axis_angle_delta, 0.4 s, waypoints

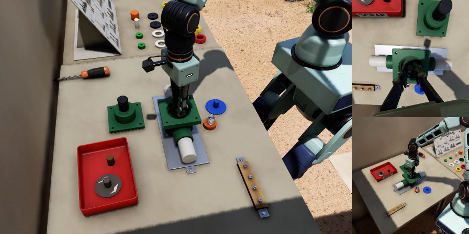R 470 -37 94, 0 1 -100, 11 -99 -1, 19. Base. Camera 726 516 717, -27 -62 -74, -92 40 1

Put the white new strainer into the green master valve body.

position: 0.0 0.0 -1.1; rotation: -0.36 -0.89 0.29 0.1; gripper: 1.4
